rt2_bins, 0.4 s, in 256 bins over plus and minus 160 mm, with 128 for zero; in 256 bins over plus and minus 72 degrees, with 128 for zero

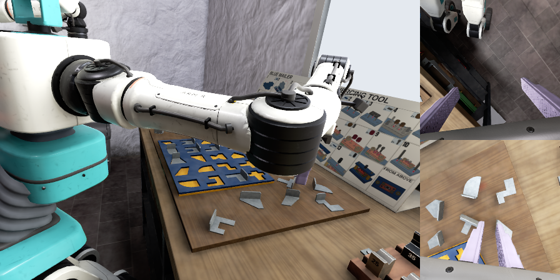R 347 -562 67, 1 3 -100, -95 -30 -2, 24. L 331 275 182, 0 0 -100, -31 95 0, 128. Base. Camera -229 -604 350, 82 44 -36, 50 -86 8

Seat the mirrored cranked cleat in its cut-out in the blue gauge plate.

0 133 87 122 126 129 165 206 128 128 128 128 128 128 0 128 128 128
